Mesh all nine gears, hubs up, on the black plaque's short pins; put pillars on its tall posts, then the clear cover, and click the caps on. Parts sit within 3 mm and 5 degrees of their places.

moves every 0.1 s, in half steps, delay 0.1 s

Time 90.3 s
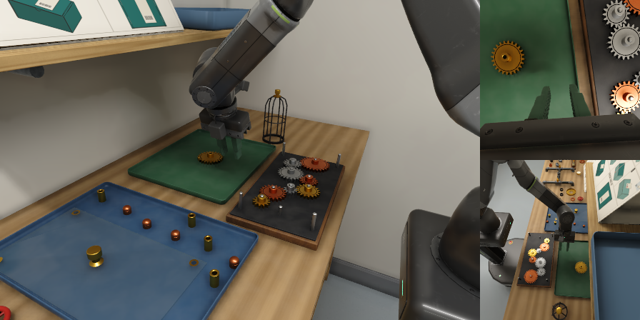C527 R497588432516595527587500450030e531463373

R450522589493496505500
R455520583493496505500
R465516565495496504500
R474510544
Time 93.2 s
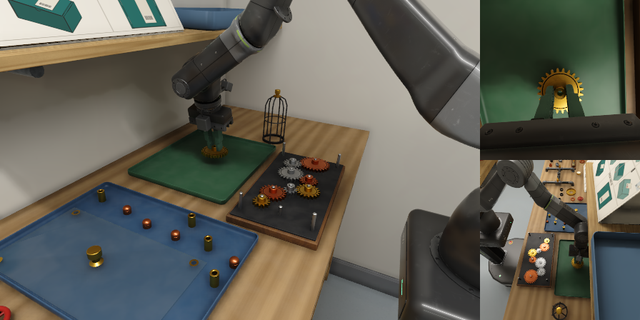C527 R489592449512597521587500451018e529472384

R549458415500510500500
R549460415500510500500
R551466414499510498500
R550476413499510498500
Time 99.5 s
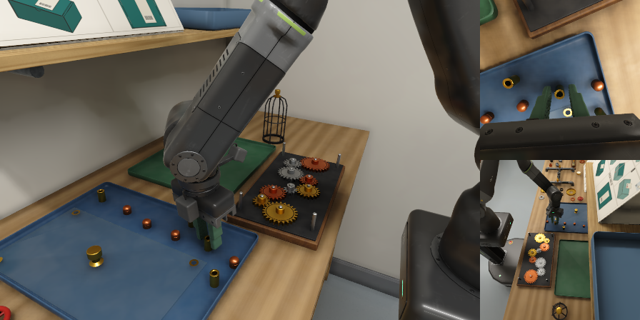C527 R489602364510599510574500432027e523462340

hold
R502500499501498502473
hold
R503498501500500500500
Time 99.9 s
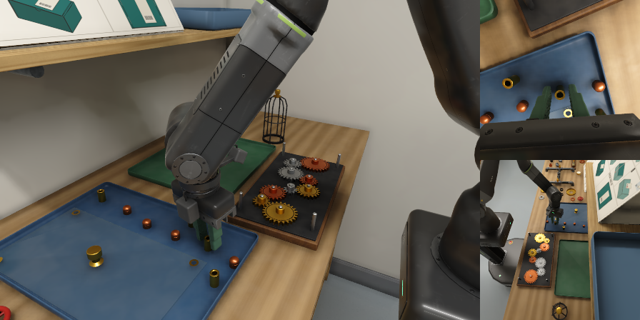C527 R489602364509599510574500433027e523462340

hold
hold
hold
R502490499
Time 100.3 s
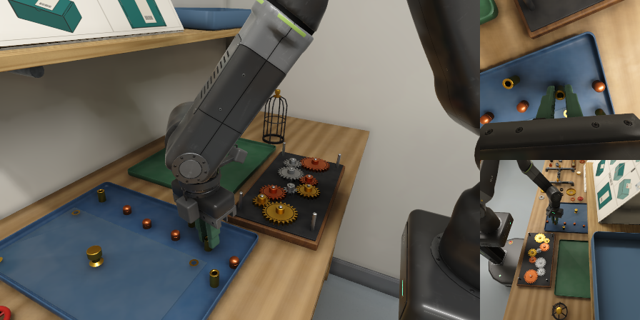C527 R489602365509599510574500433015e523462340

R502472499
R516456503500504500500
R539448507500508500500
R562446511500512500500
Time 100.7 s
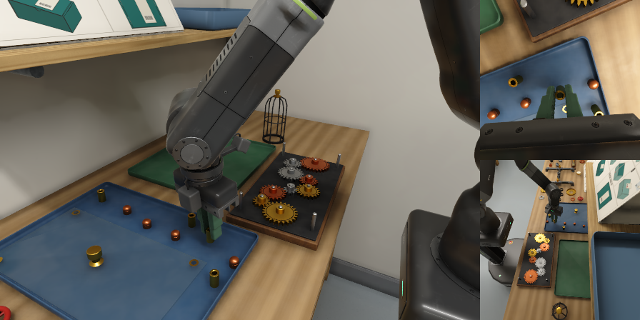C527 R492594365509599510572500431015e530456340

R578448515500516500500
R590454517500520500500
R596462517500522500500
R599472518499522498500
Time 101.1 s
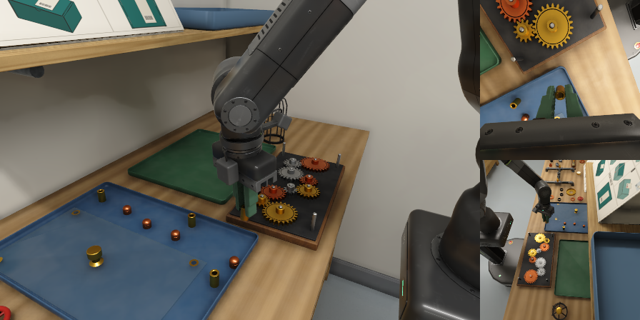C527 R508585368510599509563500423015e541448341

R596480517499520498500
R594488518500520500500
R592494517502520499500
R578496513502518499500
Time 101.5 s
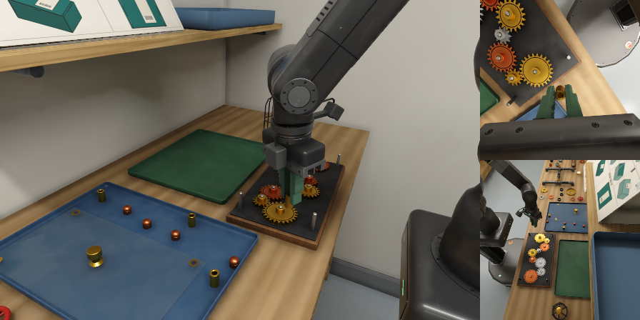C527 R529581372511599507550500414015e555441344

R559498510500514500500
R537500507499508498500
R516500503
hold
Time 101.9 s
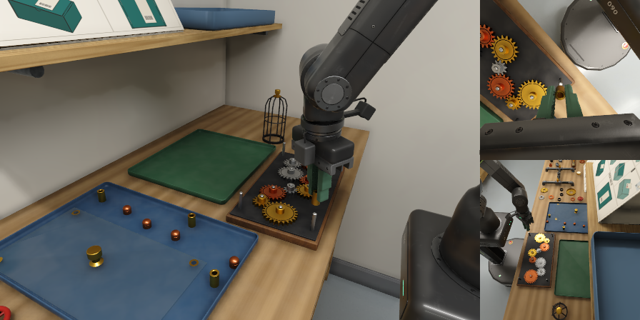C527 R540581374513599506543500409015e561439345

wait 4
R500500500
hold
R499500498
hold
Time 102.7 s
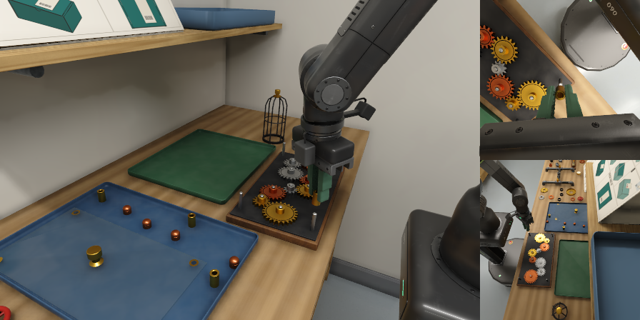C527 R540581374513599506543500410015e561439346

R500500500
R501502502
R503516501
R504530500
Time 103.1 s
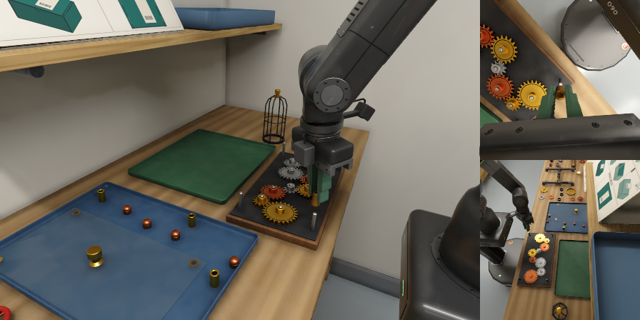C527 R540582374513599506543500410015e561439346

R504536499
R502534499
R502534499
R502534499
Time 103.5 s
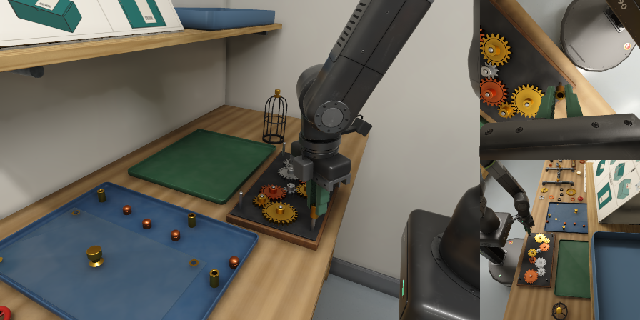C527 R540589374513599506543500410015e552443348

R502532499
R502526499
R502520499
R500514500
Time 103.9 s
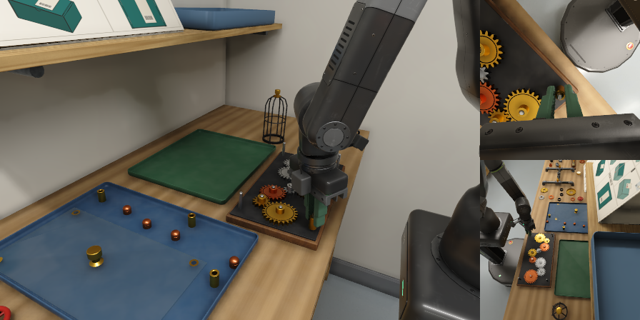C527 R540597374513599506543500410015e542449351

hold
hold
hold
R502500499501500502512
hold
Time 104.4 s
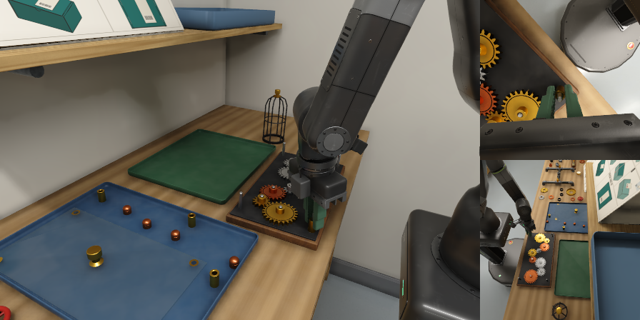C527 R540597374513599506543500410015e541449352

R502500499500500500500
hold
hold
hold
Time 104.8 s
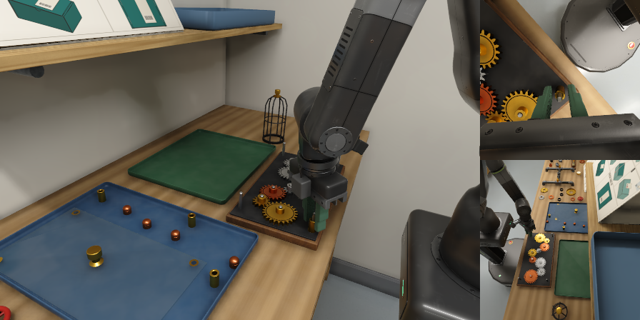C527 R540597374512599506543500410027e541450352

R500492500
R500456500
R497420499
R481424484499496503500
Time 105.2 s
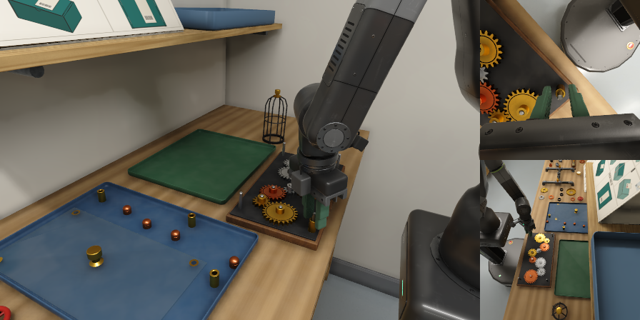C527 R540591374512599506543500410027e552443348

R458452469499492503500
R435480458497490503500
R420500451496488506500
R414514447496486506500
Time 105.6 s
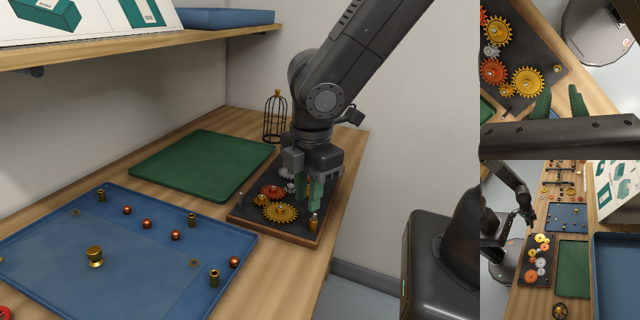C527 R529582367509599505548500412027e555441341

R412522443496486506500
R412526442495486508500
R410530442495486508500
R415530445496488506500
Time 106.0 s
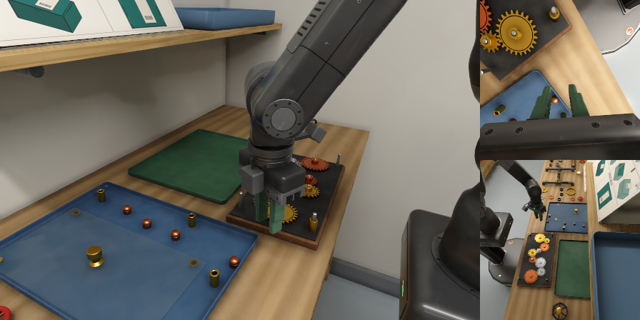C527 R510587354504600503557500418027e543447335

R421528449496488506500
R438524459496490506500
R457520471495492504500
R478510487
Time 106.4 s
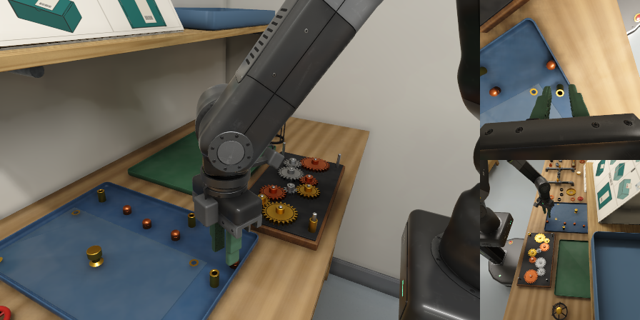C527 R494593344501600501564500423027e534453330

R495502498
R503498501501500502500
hold
hold
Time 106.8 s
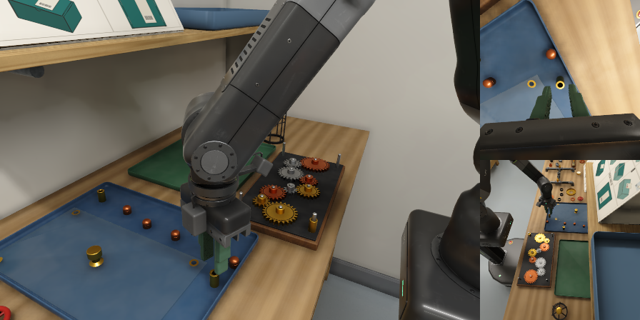C527 R492594343500600500565500424027e533453330

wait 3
R504498500
hold
R503498501
hold
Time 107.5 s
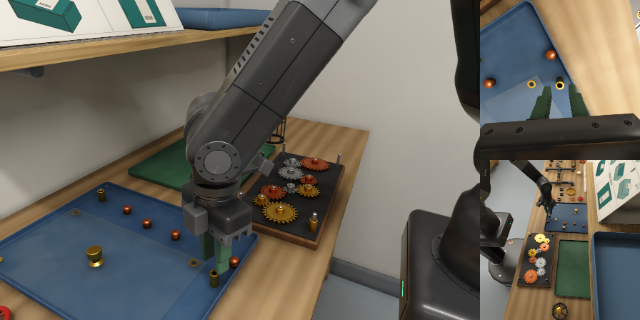C527 R492594343500600500565500424027e533453330

hold
R503518501
R503536501
R503536501
R503526501
R503516501
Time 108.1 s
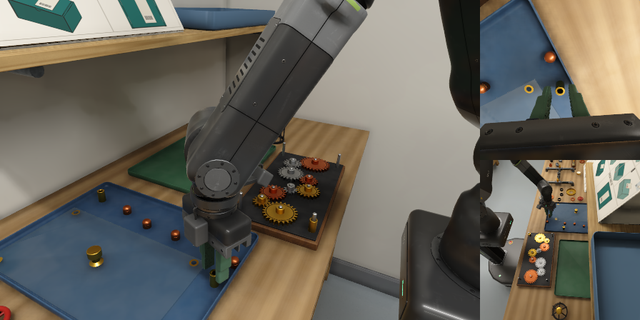C527 R492600343500600500565500424027e528458330

hold
R502502499
R502500499500500500473
hold
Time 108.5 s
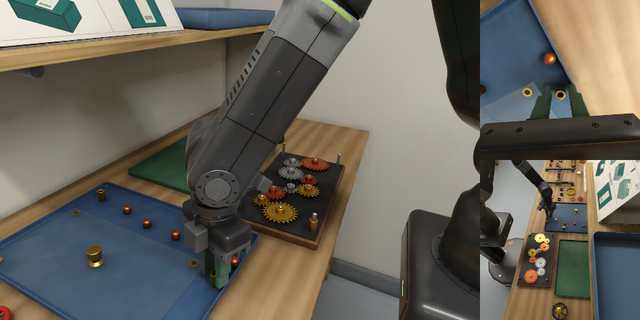C527 R492602343500600500565500424027e527458330

R503498501
hold
hold
hold
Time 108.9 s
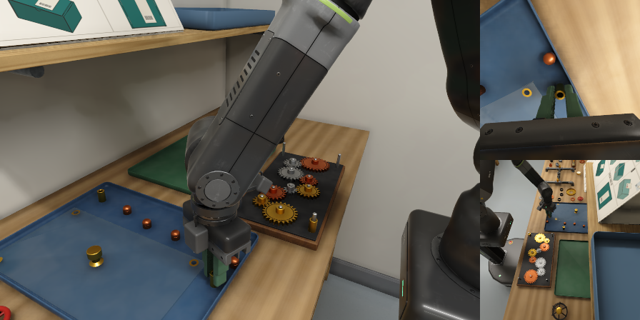C527 R492602343500600500565500424015e527458330

R503496501
R503480501
R503462503
R507456523
R513458546
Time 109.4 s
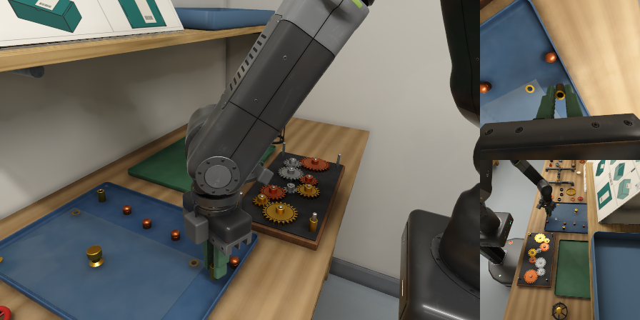C527 R493596345500600500565500424015e532454331

R517462566
R519464578
R522468586
R523470588
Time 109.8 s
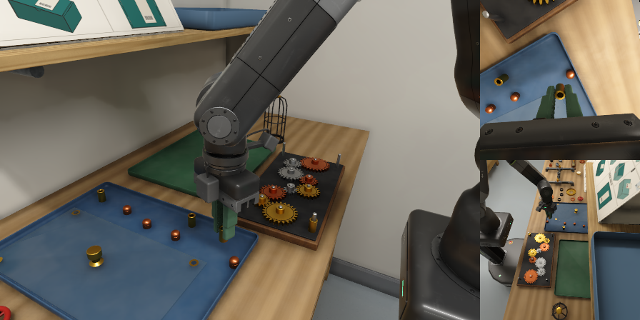C527 R496589359500600500565500424015e537450338

R523472588
R523474588
R524478585
R522480580
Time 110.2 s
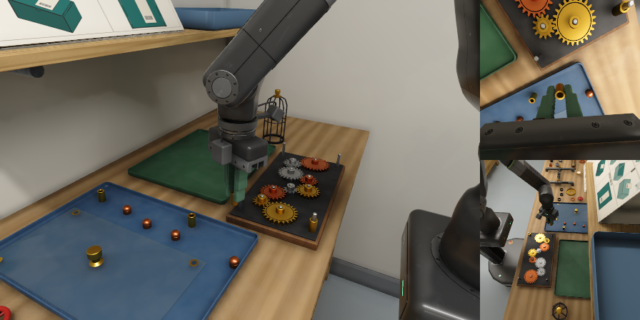C527 R501583379500600500565500424015e543448349

R515482563
R513486544
R507492523
hold
